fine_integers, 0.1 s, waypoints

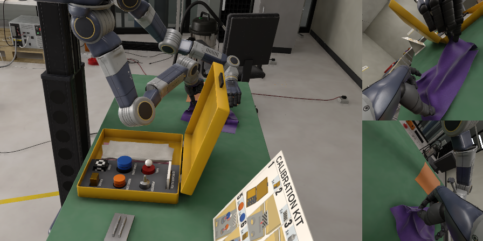R 391 126 87, 26 3 -97, -4 100 2, 0, tips 15 39 123, 17 52 125, 7 45 63, -10 43 56, -22 41 51. L 540 164 33, 5 -37 -93, -3 93 -37, 62, tips 16 4 124, 15 -103 124, 7 -44 74, -10 -40 66, -21 -39 60. Base. Camera 427 -1230 771, -5 86 -50, 99 9 6
39099,12563,8711,-598,28768,333,0,1523,3895,12347,1689,5210,12454,657,4530,6255,-1038,4267,5585,-2178,4149,5080,54034,16410,3340,-609,30448,-5888,6200,1585,382,12422,1494,-10286,12420,662,-4351,7370,-984,-4015,6575,-2135,-3894,5963,0,0,0

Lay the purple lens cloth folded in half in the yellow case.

39093,12562,8716,-593,28776,480,0,1920,7017,10716,2266,2249,10728,656,4529,6241,-1062,4300,5565,-2123,4108,5104,54034,16387,3299,-606,30445,-5897,6527,1588,619,12350,1488,-10290,12417,660,-4345,7369,-990,-4028,6529,-2116,-3900,6008,-32,-25,0
